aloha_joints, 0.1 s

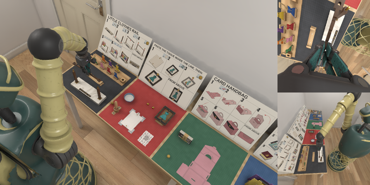R joints 161 -8 26 117 -2 -43 126, 577 33 192, 0 0 -100, -99 13 0, 7. Torso joints 529. Base. Camera -83 -691 1310, 51 26 -82, 50 -86 4
[2.812, -0.137, 0.455, 2.043, -0.041, -0.743, 2.201, 0.06, 0.529, 0.000, 0.000, 0.000]

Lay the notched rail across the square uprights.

[2.844, -0.131, 0.466, 2.101, -0.028, -0.725, 2.201, 0.00, 0.529, 0.000, 0.000, 0.000]
